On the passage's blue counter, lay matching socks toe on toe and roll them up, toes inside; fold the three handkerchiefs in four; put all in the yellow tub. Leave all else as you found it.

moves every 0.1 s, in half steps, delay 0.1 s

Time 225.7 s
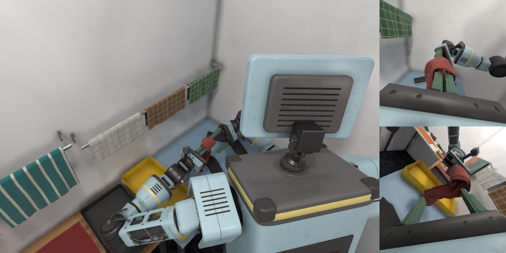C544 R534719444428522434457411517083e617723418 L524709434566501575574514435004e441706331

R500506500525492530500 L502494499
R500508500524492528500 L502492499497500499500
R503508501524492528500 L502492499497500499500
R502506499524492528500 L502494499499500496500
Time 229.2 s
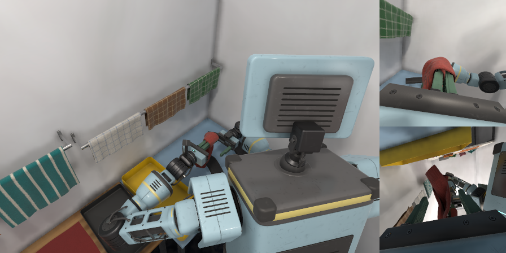C544 R535728444428500430570500428071e613724416 L526699433566502575575496434004e441706333

R495452504 L503500503497500499500
R496456506
R496462506 L501500502499500498500
R495470504 L503500501497500497500
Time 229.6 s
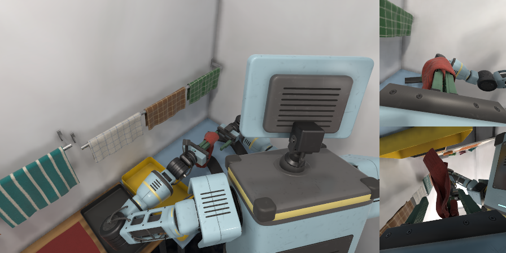C544 R534718446428500430570500428071e614722418 L527699433566502575575495434004e441707333

R496478501 L503500501
R496484499 L503500501
R492488494 L501500504499500498500
R485490488 L501500504
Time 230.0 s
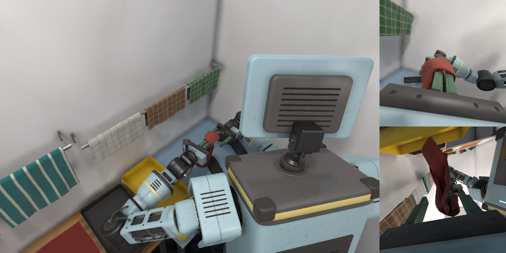C544 R533713446428500430570500428071e613721419 L527699434567502575575493434004e442708334

R479494482 L503500501497500499500
R473494475 L503500501497500499500
R469494470
R465494465 L501500502499500498500
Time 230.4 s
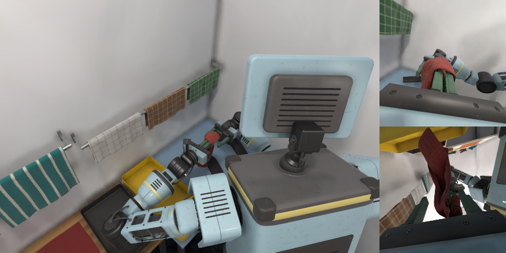C544 R529711443428500430570500428071e611722417 L528699434567502575574491434004e442708335

R462496462 L501500502499500496500
R459498459e487506486 L503500501
R459500461500500500497e496504493 L503500501497500499500
R475500477e500502500 L503500503497500499500
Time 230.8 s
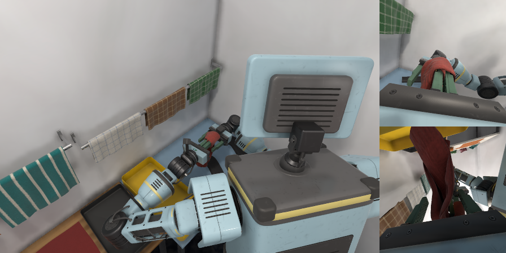C544 R522710436428500430570500428071e608724414 L528699434567501575574489434004e443709335

R491502492500500500497
L501498502499500498500
R500500500500500500497
hold
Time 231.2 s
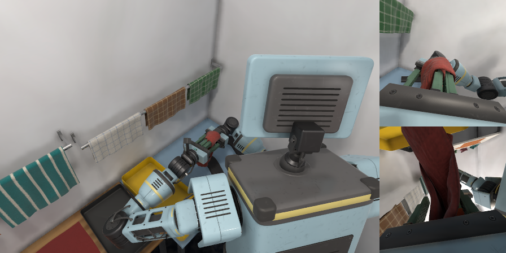C544 R517710432428500430570500428065e608724413 L528699435567502575574488434004e443710336

R502500499500500500497
hold
R500502500500500500497
hold
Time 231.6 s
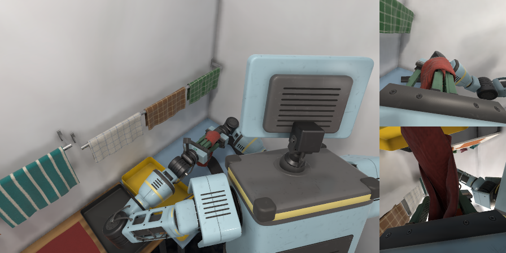C544 R517710431428500430570500428059e608724413 L528699435567501575574488434004e443710336

R500500500500500500497
hold
R500500500500500500497
hold
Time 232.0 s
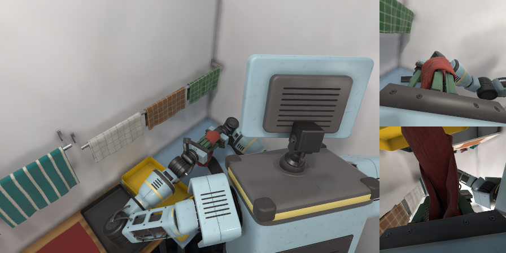C544 R517710431428500430570500428053e608724413 L528699435567501575574488434004e443710336

R500500500500500500497
hold
R500500500500500500497
hold
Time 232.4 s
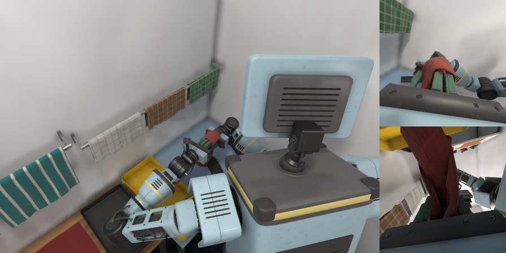C544 R517710431428500430570500428047e608724413 L528699435567501575574488434004e443710336

R500500500500500500497
R500500500
R500500500500500500497
hold
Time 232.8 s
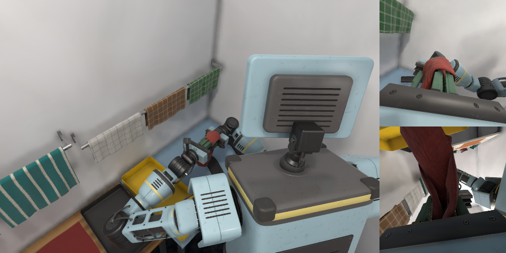C544 R517710431428500430570500428041e608724413 L528699435567501575574488434004e443710336

R500500500500500500497
hold
R500500500500500500497
hold
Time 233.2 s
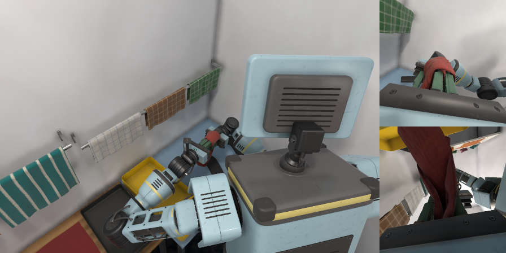C544 R517710431428500430570500428035e608724413 L528699435567501575574488434004e443710336

R500500500500500500497
hold
R500500500500500500497
hold
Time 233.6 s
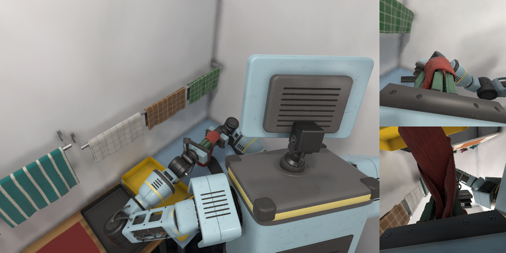C544 R517710431428500430570500428029e608724413 L528699435567501575574488434004e443710336

R500500500500500500497
hold
R500502500500500500497
hold
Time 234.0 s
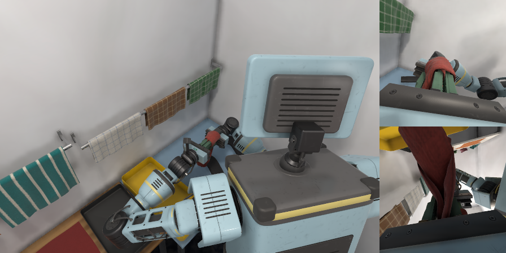C544 R517710431428500430570500428023e608724413 L528699435567501575574488434004e443710336

R500500500500500500497
hold
R500500500500500500497
R500500500
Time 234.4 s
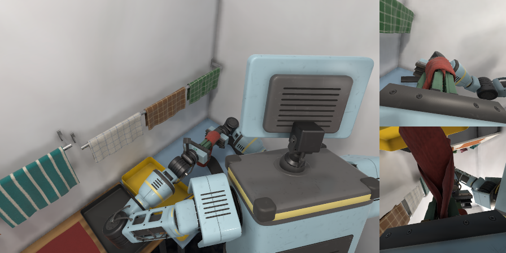C544 R517710432428500430570500428017e608724413 L528699435567501575574488434004e443710336

R500500500500500500497
hold
hold
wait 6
R499506498
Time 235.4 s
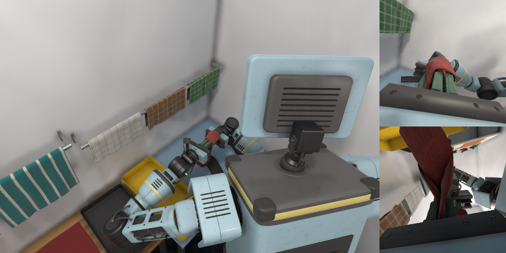C544 R517710432428500430570500428011e608724413 L528699435567501575574488434004e443710336

R497512497
R497516497
R497516497
R497516497
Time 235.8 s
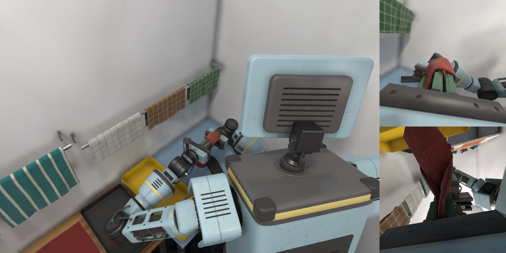C544 R517713431428500430570500428011e608725413 L528699435567501575574488434004e443710336

R497516497
R497516497
R497516497
R497516499
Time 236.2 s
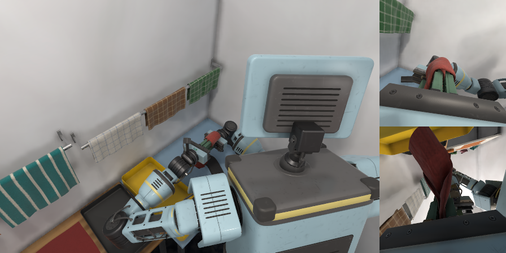C544 R516716430428500430570500428011e607725412 L528699435567501575574488434004e443710336

R497516499
R499516496
R499514496
R497514497
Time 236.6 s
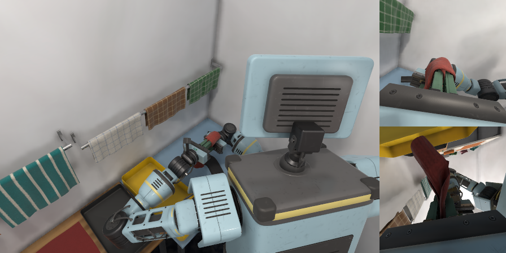C544 R516720430428500430570500428011e607726411 L528699435567501575574488434004e443710336

R497516497
R497516497
R497516497
R497516497
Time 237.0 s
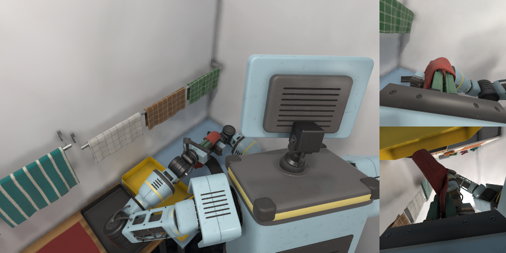C544 R515722429428500430570500428011e607726410 L528699435567501575574488434004e443710336

R497516497
R497514497
R497514497
hold
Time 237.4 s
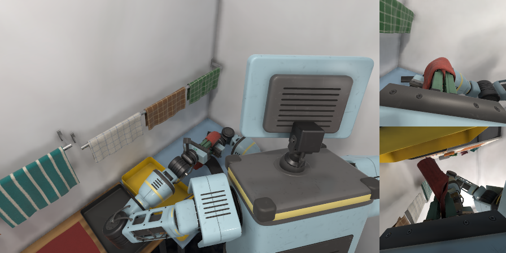C544 R514726428428500430570500428011e606726410 L528699435567501575574488434004e443710336

hold
R500500500
hold
hold
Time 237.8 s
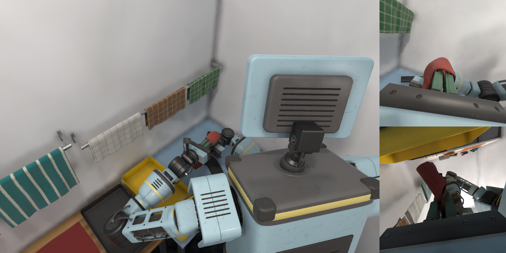C544 R514727428428500430570500428011e606727410 L528699435567501575574488434004e443710336

hold
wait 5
R500506500
R498512501
R497516499
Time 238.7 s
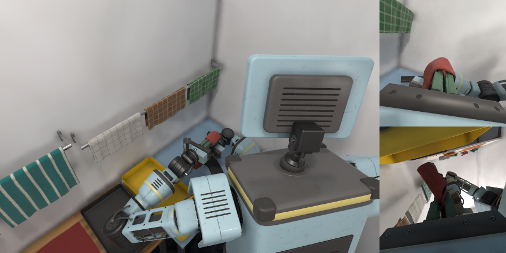C544 R514727428428500431569500428011e606727410 L528699435567501575574488434004e443710336

R497516499
R497516499
R498514501
R498510501
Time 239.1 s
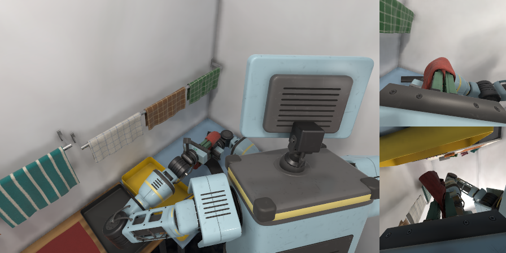C544 R514731428428500430570500428011e605726409 L528699435567501575574488434004e443710336

hold
hold
R500500500500500500497
hold
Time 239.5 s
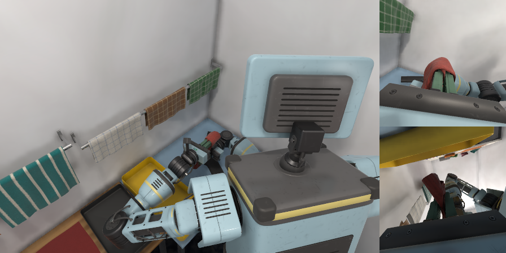C544 R513732428428500430570500428011e605726409 L528699435567501575574488434004e443710336

hold
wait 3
R513500489490500491500
R526498478481500481500
R533496474478500478500
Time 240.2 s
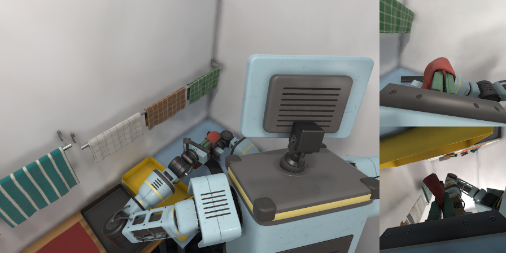C544 R514732428428500430570499428007e606727409 L528699435567501575574488434004e443710336

R531492473478500478500
R530490475478500478500
R528488476478500480500
R528486478478498480500
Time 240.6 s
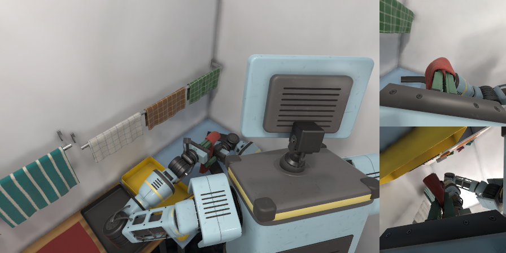C544 R520731422428500431567476430007e613735404 L528699435567501575574488434004e443710336

R526484478478498478500
R525480479478500478500e531514492
R525480479478500478500
R525478481478500478500
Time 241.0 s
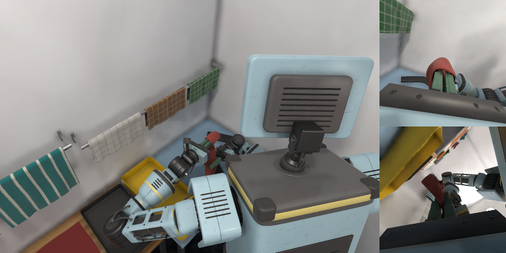C544 R527727417428500431561452437007e620739401 L528699435567501575574488434004e443710336

R522478484478500478500
R521476487478500478500
R519474487478498478500
R519472487478498478500
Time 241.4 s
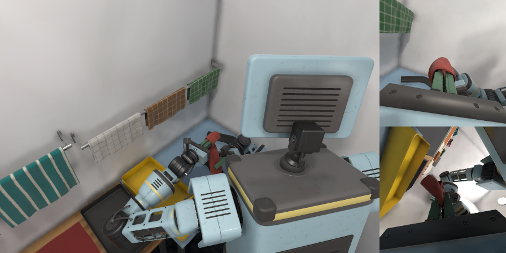C544 R532722414428501431551433446007e625741399 L528699435567501575574488434004e443710336

R517472488478500480500
R516472490478500480500
R514470491478500478500
R513470494478500478500
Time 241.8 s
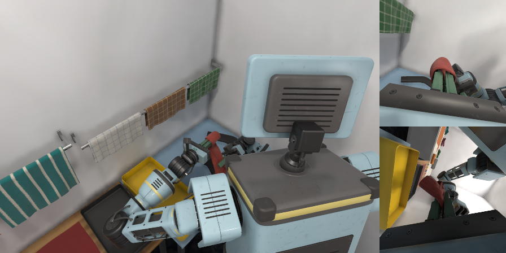C544 R535716411428500430540418459007e628741399 L528699435567501575574488434004e443710336

R511470494478500478500
R508470497478500478500
R506468500478500478500
R506468500478500478500
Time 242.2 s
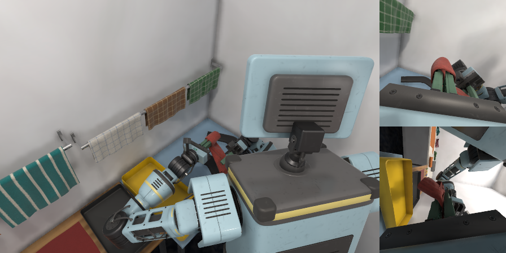C544 R538709410428501430525407473007e630740401 L528699435567501575574488434004e443710336

R504470501478500478500
R503470503478500478500
R501470504478500478500
R501470504478500478500
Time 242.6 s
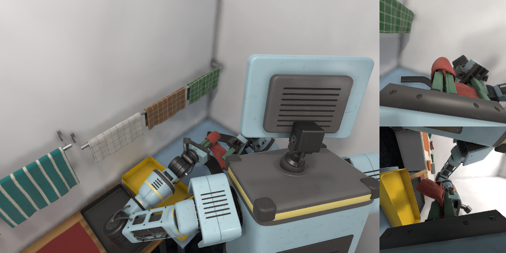C544 R539703410428501430509401490007e631738405 L528699435567501575574488434004e443710336

R500472506478500478500
R499472509478500480500
R497474510478500480500
R495474510478500478500
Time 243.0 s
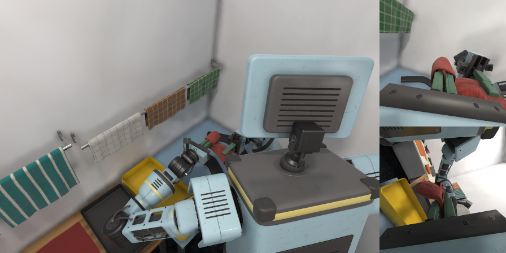C544 R539696411428500430493400506007e630735409 L528699435567501575574488434004e443710336

R493476511478502478500
R494478513478502478500
R494478513478500478500
R492480515478500478500
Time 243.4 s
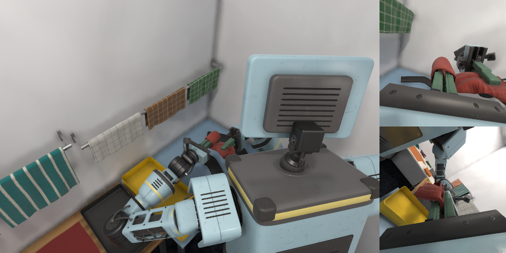C544 R538692413428500431480404521007e630732413 L528699435567501575574488434004e443710336

R491480516478500478500
R491482516478500478500
R489482517480500477500
R489486517480500477500
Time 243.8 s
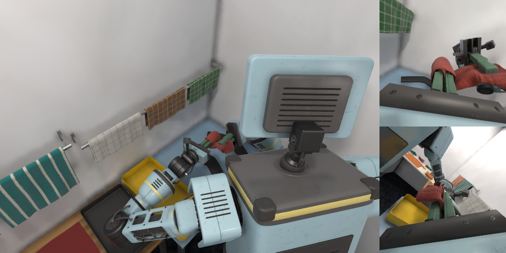C544 R536687417428500430463415538007e628728417 L528699435567501575574488434004e443710336

R489486517478502480500
R489488517478502480500
R488490515478500478500
R486492515478500478500
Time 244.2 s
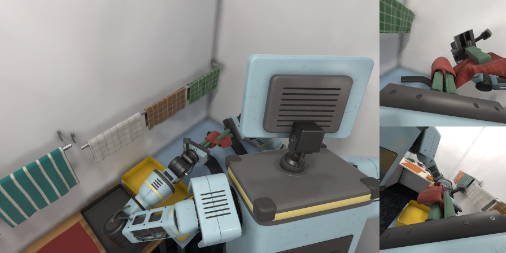C544 R533684421428500431451430551007e627724421 L528699435567501575574488434004e443710336

R487492517478500478500
R487494517478500478500
R487496517478500478500
R486498515480502477500
